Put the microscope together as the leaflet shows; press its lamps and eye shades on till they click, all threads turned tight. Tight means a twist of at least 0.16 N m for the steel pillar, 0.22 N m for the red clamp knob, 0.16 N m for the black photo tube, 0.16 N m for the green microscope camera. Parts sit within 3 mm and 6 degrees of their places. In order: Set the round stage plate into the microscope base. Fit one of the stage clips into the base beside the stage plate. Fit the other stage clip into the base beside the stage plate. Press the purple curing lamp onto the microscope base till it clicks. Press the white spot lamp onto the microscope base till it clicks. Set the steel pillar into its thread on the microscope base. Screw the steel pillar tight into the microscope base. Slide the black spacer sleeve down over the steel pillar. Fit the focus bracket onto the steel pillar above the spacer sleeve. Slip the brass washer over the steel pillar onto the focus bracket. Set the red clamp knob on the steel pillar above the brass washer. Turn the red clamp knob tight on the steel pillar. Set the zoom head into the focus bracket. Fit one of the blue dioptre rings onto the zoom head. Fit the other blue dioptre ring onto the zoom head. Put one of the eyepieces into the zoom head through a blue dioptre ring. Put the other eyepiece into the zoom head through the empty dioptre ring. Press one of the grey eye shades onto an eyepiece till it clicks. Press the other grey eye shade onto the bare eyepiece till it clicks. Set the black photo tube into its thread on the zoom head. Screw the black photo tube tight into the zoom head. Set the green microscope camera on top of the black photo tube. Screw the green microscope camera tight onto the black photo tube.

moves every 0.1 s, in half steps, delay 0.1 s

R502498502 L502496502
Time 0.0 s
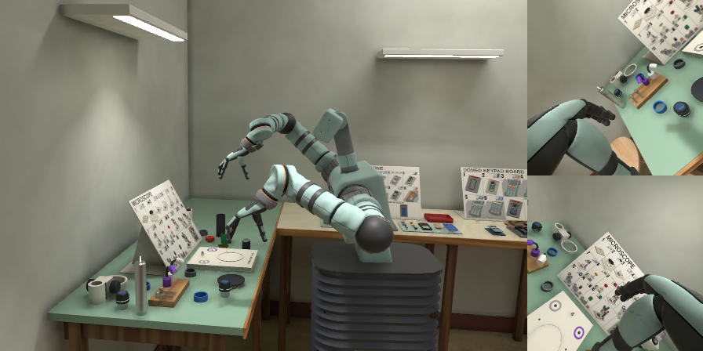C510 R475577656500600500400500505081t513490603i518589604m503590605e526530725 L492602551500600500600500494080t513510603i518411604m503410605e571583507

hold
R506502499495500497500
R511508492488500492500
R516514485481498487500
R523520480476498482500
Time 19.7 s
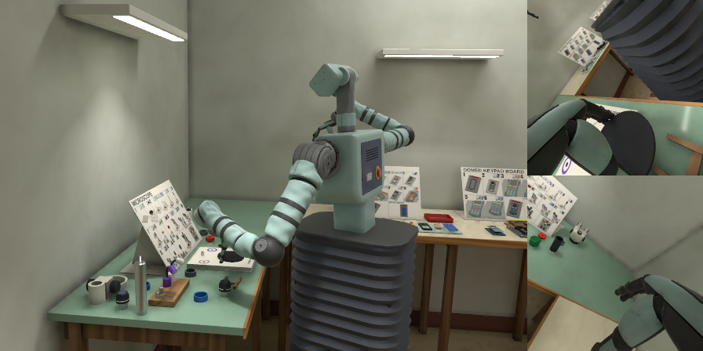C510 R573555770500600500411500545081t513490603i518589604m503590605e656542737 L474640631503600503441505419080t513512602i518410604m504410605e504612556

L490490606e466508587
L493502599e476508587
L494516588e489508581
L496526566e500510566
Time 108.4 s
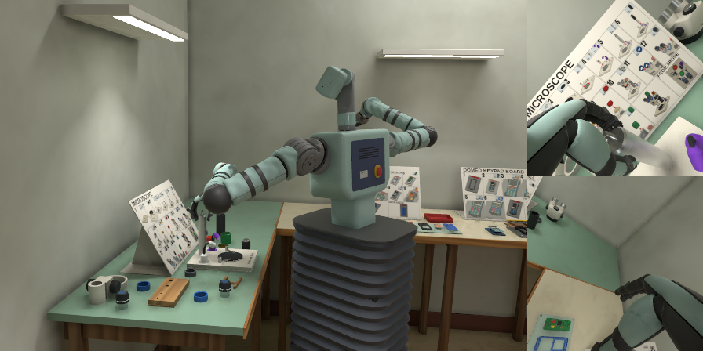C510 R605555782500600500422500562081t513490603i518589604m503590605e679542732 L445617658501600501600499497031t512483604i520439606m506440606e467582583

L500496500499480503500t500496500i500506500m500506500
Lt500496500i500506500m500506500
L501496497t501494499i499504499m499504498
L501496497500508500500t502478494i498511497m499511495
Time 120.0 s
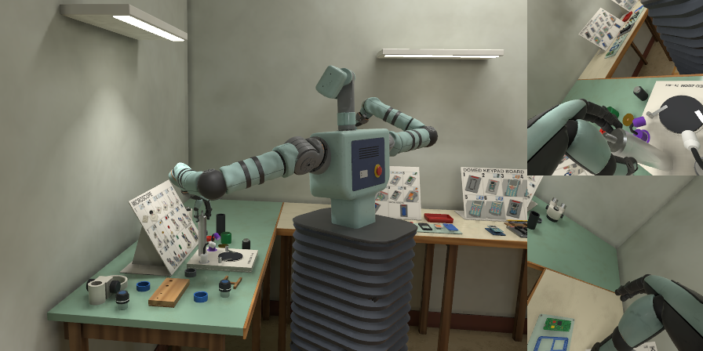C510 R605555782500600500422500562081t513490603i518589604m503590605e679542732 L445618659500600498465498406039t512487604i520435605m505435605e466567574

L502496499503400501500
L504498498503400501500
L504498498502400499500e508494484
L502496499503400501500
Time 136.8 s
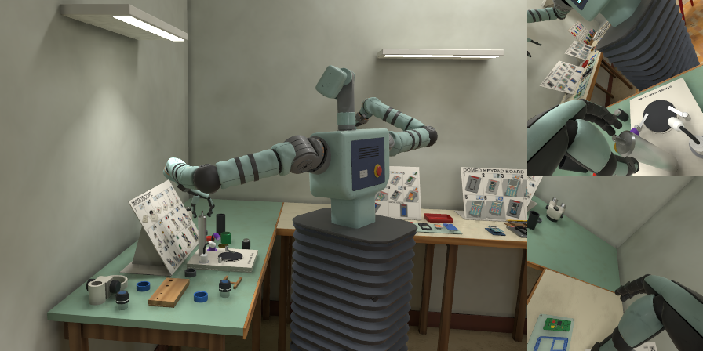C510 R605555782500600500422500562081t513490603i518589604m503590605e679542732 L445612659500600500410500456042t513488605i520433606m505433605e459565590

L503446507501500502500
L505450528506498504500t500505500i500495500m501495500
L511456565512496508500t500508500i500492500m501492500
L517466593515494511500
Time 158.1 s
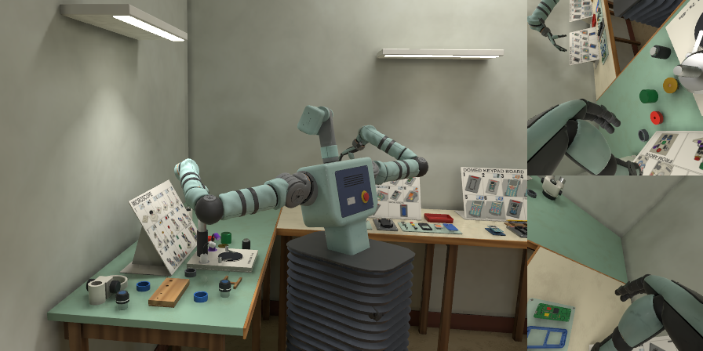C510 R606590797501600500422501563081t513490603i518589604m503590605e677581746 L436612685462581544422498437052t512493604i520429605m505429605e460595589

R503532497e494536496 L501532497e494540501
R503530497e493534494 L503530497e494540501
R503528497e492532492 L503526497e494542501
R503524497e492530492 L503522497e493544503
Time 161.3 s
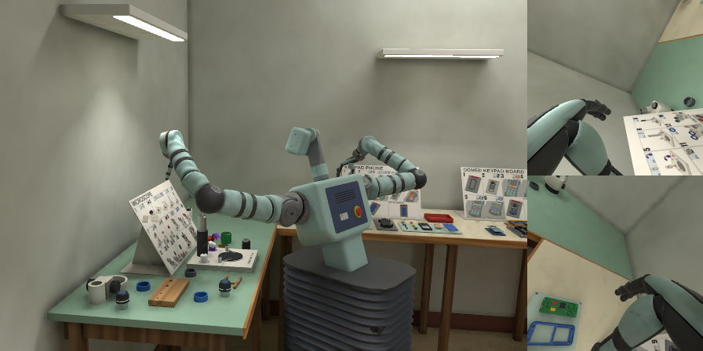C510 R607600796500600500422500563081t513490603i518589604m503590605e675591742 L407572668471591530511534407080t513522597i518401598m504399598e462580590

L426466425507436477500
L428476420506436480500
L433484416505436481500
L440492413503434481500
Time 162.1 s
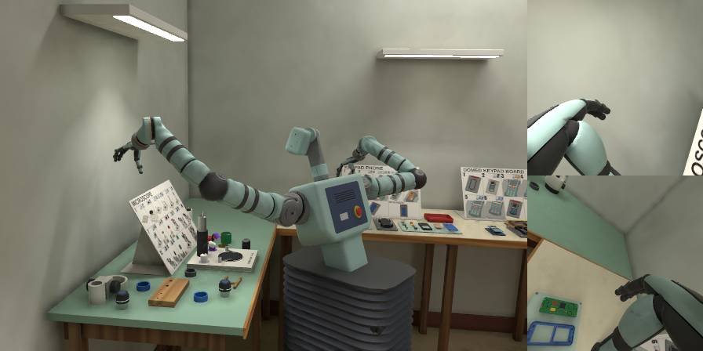C510 R607600796500600500422500563081t513490603i518589604m503590605e675591742 L381567633480597515588525459080t513521597i518399597m504399599e463574592

L470530402499432487500
L477538403497432488500
L484546404497432488500
L490554406496432491500
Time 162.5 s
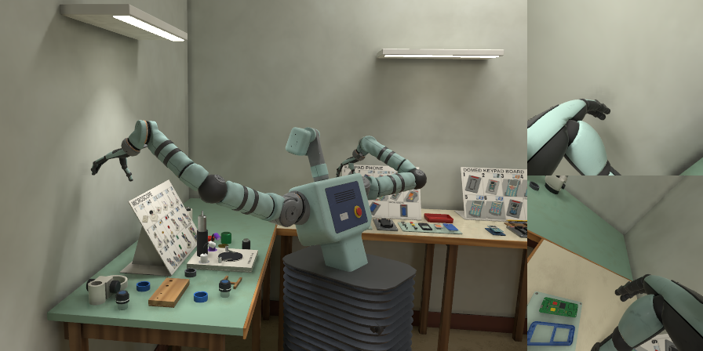C510 R607600796500600500422500563081t513490603i518589604m503590605e675591742 L375575612484599507599515508080t513521597i518399597m504399599e463577591

L495564408495432493500
L498572411495432493500
L503582418493432494500e500520489
L508592422491432495500
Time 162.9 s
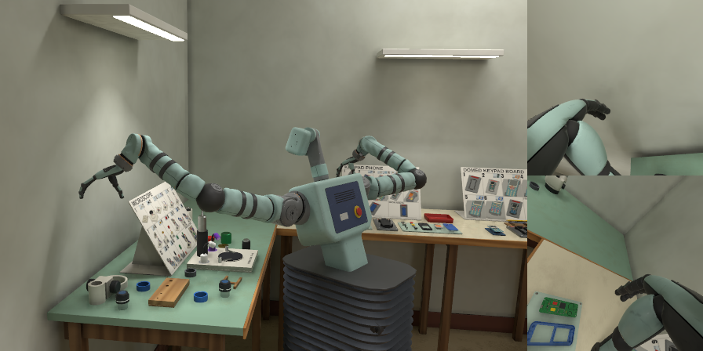C510 R607600796500600500422500563081t513490603i518589604m503590605e675591742 L373589592489599499583510555080t513521597i518399597m504399599e462584588

L512602432492434497500
L511608445493438499500
L511604456493446499500e494498511
L512598462494452501500e481534512
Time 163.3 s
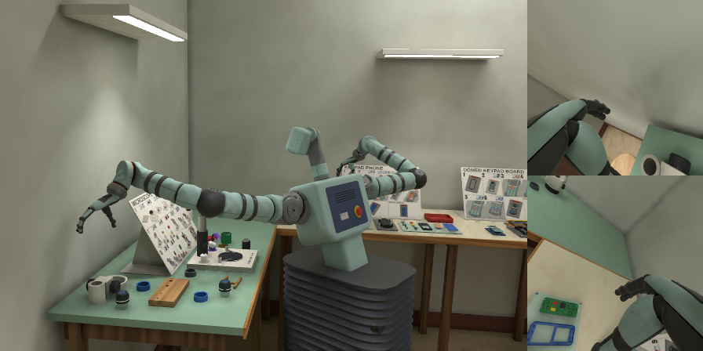C510 R607600796500600500422500563081t513490603i518589604m503590605e675591742 L375613578494599489547513587080t513521597i518399597m504399599e461585589

L509588476495458502500
L506580489496466502500
L505570496496474502500
L504560498496480502500
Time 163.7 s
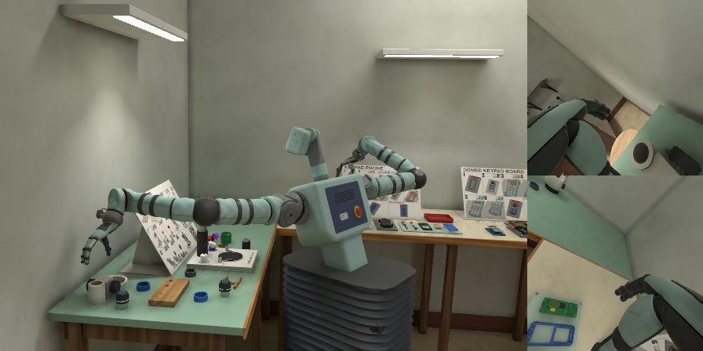C510 R606600796500600500422500563081t513490603i518589604m503590605e675591742 L376633573497599484519516597080t513521597i518399597m504399599e456598592

L504536498497486499500
L504512500
hold
hold
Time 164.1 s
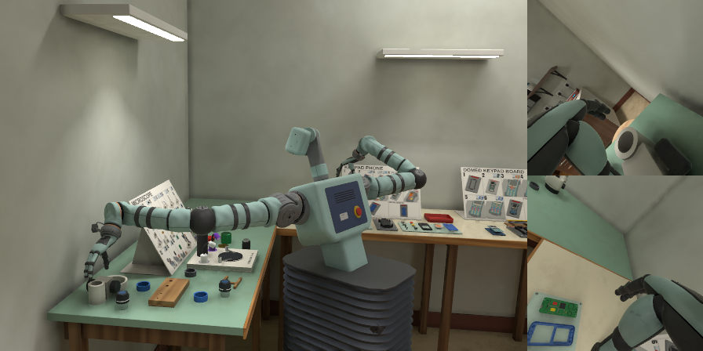C510 R606600796500600500422500563081t513490603i518589604m503590605e675591742 L376640573498598483511518598080t513521597i518399597m504399599e454602595

hold
hold
L504514498499500503500
L507532497
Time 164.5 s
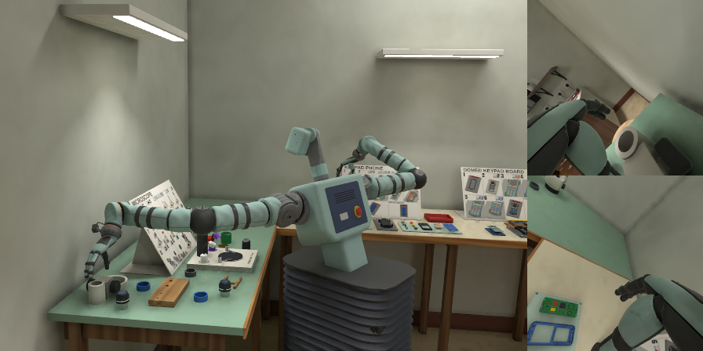C510 R607601796500600500422500563081t513490603i518589604m503590605e675591742 L376642573497598482511518598080t513521597i518399597m504399599e455603594

L507536497
L504534498
L503530501
L503524501
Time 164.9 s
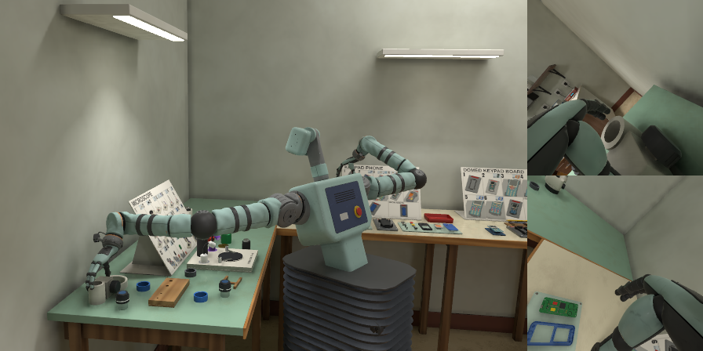C510 R607600796500600500422500563081t513490603i518589604m503590605e675591742 L377650573497598482511518598080t513521597i518399597m504399599e455606594

L504512498
hold
L502496499t501500500
Lt500501500i500502502m500504502
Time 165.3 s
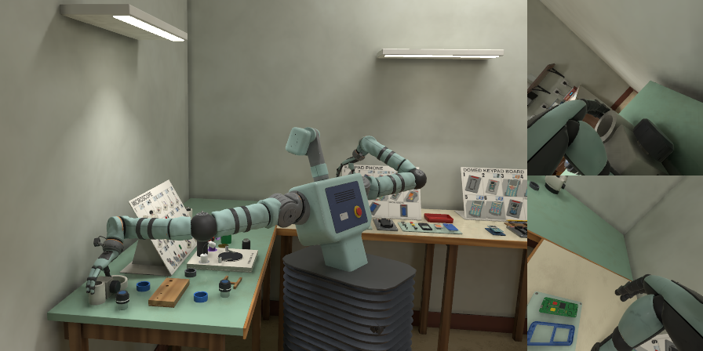C510 R607600796500600500422500563081t513490603i518589604m503590605e675591742 L377651573497598482511518598080t513522596i518399597m504399599e455607594

Li500504503m500506503
Li500505503m500506503
Li500507504m500505503
Li500506503m500504503
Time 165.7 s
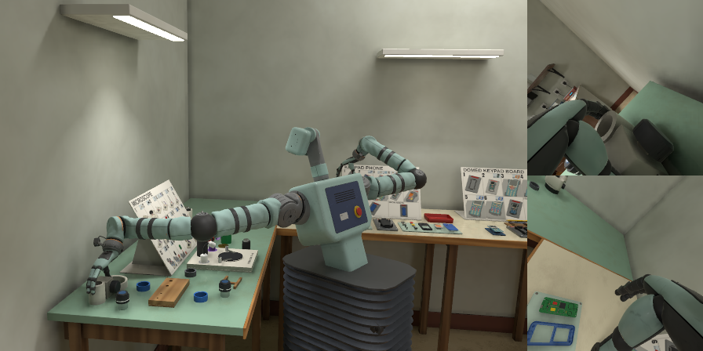C510 R607600796500600500422500563081t513490603i518589604m503590605e675591742 L377651573497598482511518598080t513523596i518404601m504405602e455607594

Li500505503m500504503
Li501500500m500505502
Lm500506501
Lm500506501
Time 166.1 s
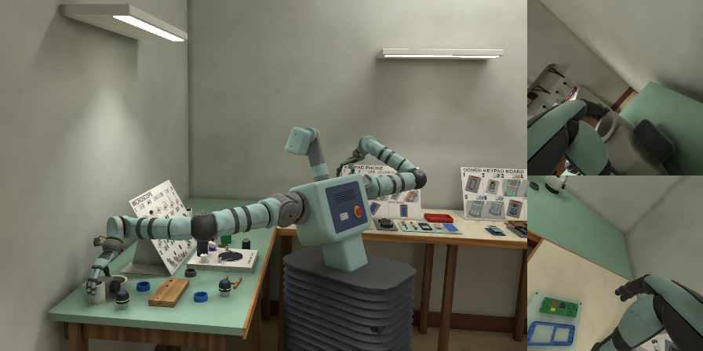C510 R607600796500600500422500563081t513490603i518589604m503590605e675591742 L377651573497598482511518598080t513523596i518406601m504411605e455607594

Li499500500m500505500
Lm500505500
Lm500501500
Lt500487506i500511504m500504501
Lt501472509i500521505m500510501
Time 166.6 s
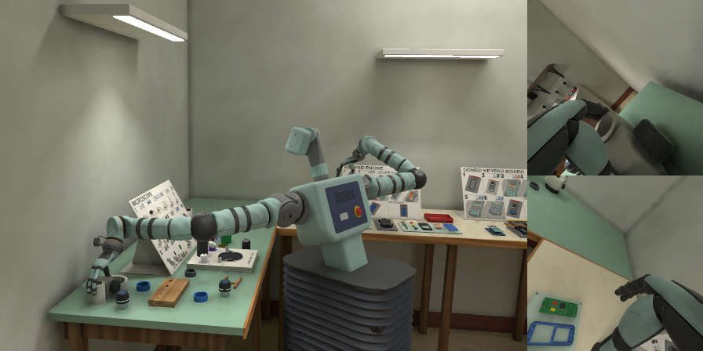C510 R607600796500600500422500563081t513490603i518589604m503590605e675591742 L377651573497598482511518598080t512521597i518406602m504415605e455607594

Lt502460508i499529505m500516500
Lt503464505i499527503m500517499
Lt503465503i499528504m500519498
Lm501520498
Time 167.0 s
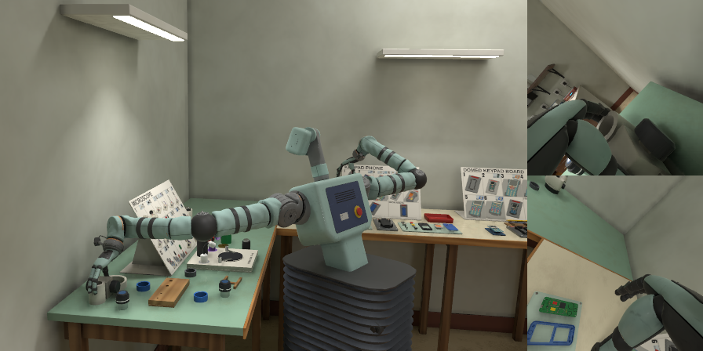C510 R607601797500600500422500563081t513490603i518589604m503590605e675591742 L377651573497598482511518598080t513511602i519411603m503416606e455607594

Lt501467502
hold
L501498497t500468502i498530504
L503478497
L506458493
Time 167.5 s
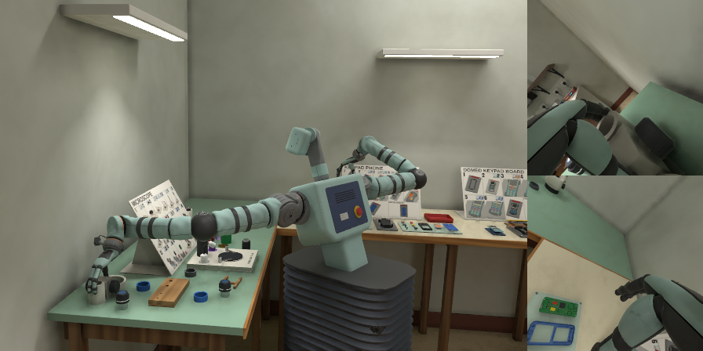C510 R606601796500600500422500563081t513490603i518589604m503590605e675591742 L377650573497598482511518598080t514510603i519410603m503416606e455606593

L526452475
L548456459
L549468461t498470501i498532504m501522498
L536482473
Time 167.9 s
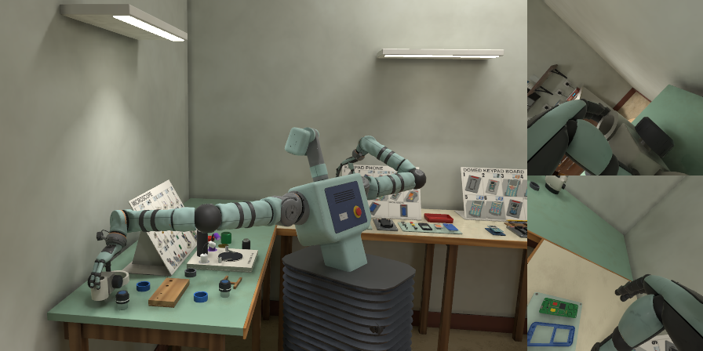C510 R607600796500600501422500563081t513490603i518589604m503590605e675591742 L384643566497598482511519598080t514509603i519409603m502414606e462594586

L521492489t497471501m502523498
hold
hold
Lt497472501
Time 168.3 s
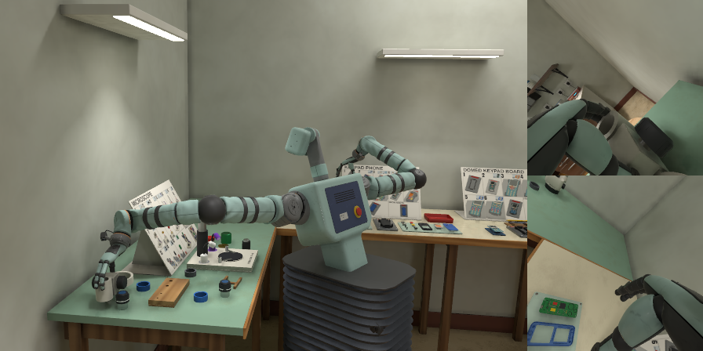C510 R606600796500600500422500563081t513490603i518589604m503590605e675591742 L386644565497598482511518598080t514509603i519408603m502414606e463590585

hold
L506490499502500499500
R504496500 L504488500t496473501i498533504m503524498
R504488500e504482498 L504480500e501484502
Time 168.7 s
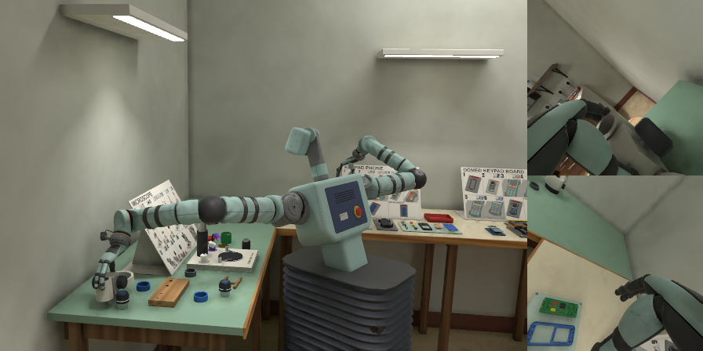C510 R606600796500600500422500563081t513490603i518589604m503590605e675591742 L386643565498598482511518598080t513509603i519409603m502414606e463590585

R506478499501500502500e507466495 L506470499501500502500e502478499
R507468497e509456496 L507458497e505482491
R507460497e509450500 L508452499503500501500e505486491
R504454500e508444503 L506446499t497474501i496533504m502525498e504482494
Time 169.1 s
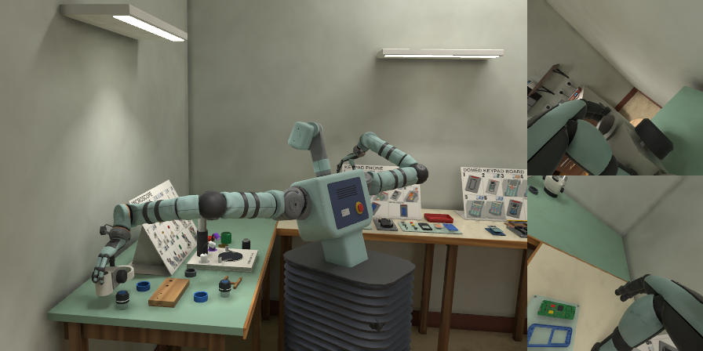C510 R607593796499600501422499563081t513490603i518589604m503590605e677582741 L386636564497598483511517598080t512509603i520409603m503414606e464585583

R503448501e505444507 L504442500e503478497
R503456501e506452504 L503448503e502480499
R504464500501500502500e508458503 L503456503t498474501i496535504m502526498e502482499
R504462500e508456503 L504456500e501480502
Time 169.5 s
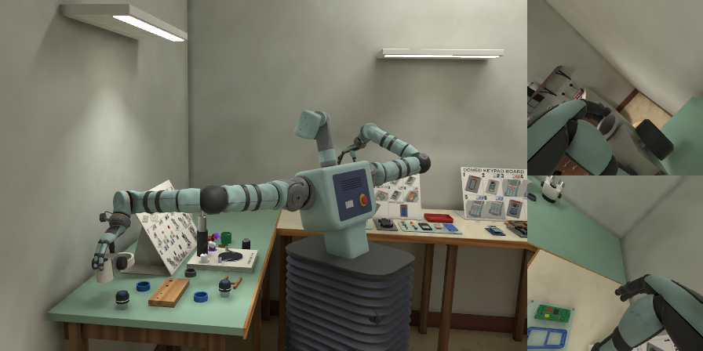C510 R607583796499600501422499563081t513490603i518589604m503590605e679571741 L386626564497599483511517598080t512509603i519409603m503414606e465581583

R504458500e507450506 L504452500e501476502
R504458500e505450507 L504452500e502476504
R503458501e505452507 L503450503e500474506
R503458503e505452507 L503452503t499474501e500472506
